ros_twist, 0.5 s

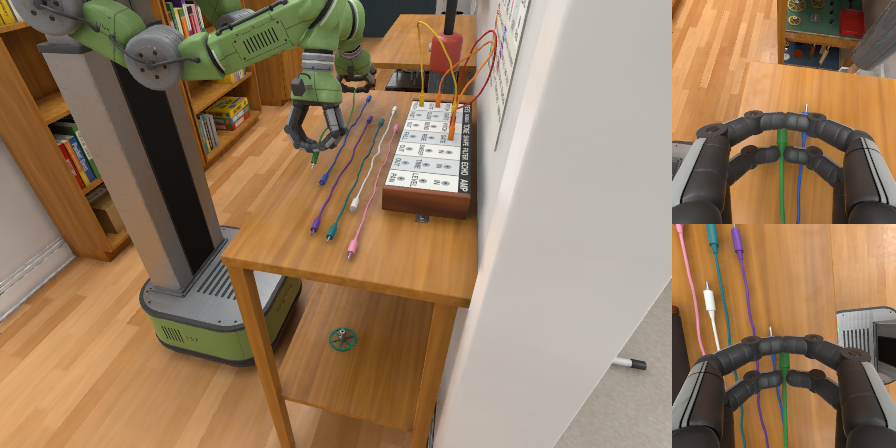R 438 -151 826, -2 -30 -96, -100 8 0, 0, tips 19 -5 131, 18 4 132, -18 9 130, -18 -9 130. L 419 284 809, -4 61 -79, 99 11 3, 0, tips 19 5 131, 18 -4 132, -18 -11 130, -18 7 130. Base. Camera 687 -801 1183, -25 75 -61, 96 28 -4

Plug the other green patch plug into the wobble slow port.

right_twist: {linear: {x: 0.013, y: -0.010, z: 0.006}, angular: {x: 0.06, y: -0.01, z: -0.20}}
right_gripper: {position: 0.000}
right_thumb: {thumb_x: 0.000, thumb_y: 0.000, thumb_z: 0.000}
right_index: {index_x: 0.000, index_y: 0.000, index_z: 0.000}
right_middle: {middle_x: 0.000, middle_y: 0.000, middle_z: 0.000}
right_ring: {ring_x: 0.000, ring_y: 0.000, ring_z: 0.000}
left_twist: {linear: {x: 0.027, y: -0.017, z: 0.027}, angular: {x: -0.53, y: -0.05, z: 0.16}}
left_gripper: {position: 0.000}
left_thumb: {thumb_x: 0.000, thumb_y: 0.000, thumb_z: 0.000}
left_index: {index_x: 0.000, index_y: 0.000, index_z: 0.000}
left_middle: {middle_x: 0.000, middle_y: 0.000, middle_z: 0.000}
left_ring: {ring_x: 0.000, ring_y: 0.000, ring_z: 0.000}
cmd_vel: {linear: {x: 0.000, y: 0.000}, angular: {z: 0.000}}
